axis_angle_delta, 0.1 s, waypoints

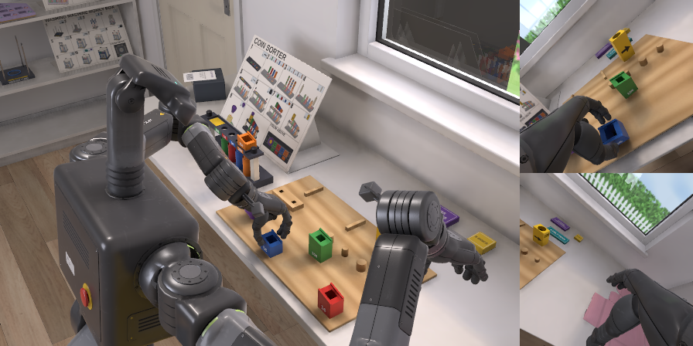R 419 -396 273, 0 0 -100, 100 0 0, 96, tips 15 -12 123, 21 106 124, 4 106 125, -13 107 122, -28 104 102. L 402 87 52, 0 0 -100, -100 0 0, 43, tips 15 -17 124, 24 -75 125, 6 -75 125, -10 -40 66, -21 -39 59. Base. Camera -201 -881 985, 43 72 -55, 85 -53 -3

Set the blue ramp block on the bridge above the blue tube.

right rotation: -0.71 -0.69 0.13 0.1
left position: 0.0 0.0 -1.3; rotation: 0.68 0.72 0.12 0.1; gripper: 3.5; thumb: 0.0 -0.4 0.0; index: 0.0 0.5 0.0; middle: 0.0 0.5 0.0; ring: 0.0 -0.1 0.0; little: 0.0 0.0 0.0
base: 0.0 0.0 0.0
